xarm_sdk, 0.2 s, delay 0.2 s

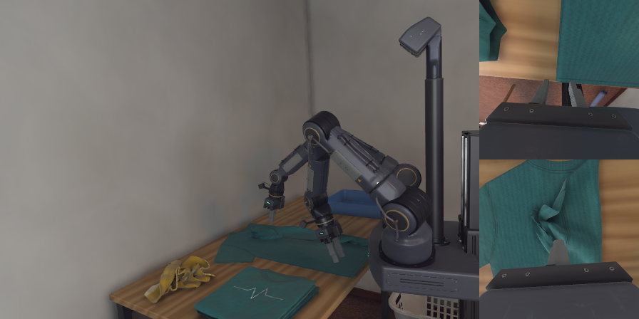R 635 -289 846, 25 -6 -97, -25 -97 0, 0. L 284 28 831, -33 8 -94, -25 -97 0, 40. Base. Camera 88 1336 1404, 38 -91 -15, -92 -38 -8
right.set_servo_cartesian([635.5, -289.2, 845.7, -180.0, -14.9, -14.6])
right.set_gripper_position(0)
left.set_servo_cartesian([283.7, 27.9, 830.8, 180.0, 20.1, -14.2])
left.set_gripper_position(309)
base.move(0.0, 0.0, 0.0)

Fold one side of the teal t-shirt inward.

right.set_servo_cartesian([650.5, -277.0, 845.8, -179.5, -16.4, -10.3])
right.set_gripper_position(201)
base.move(0.0, -0.2, 0.0)
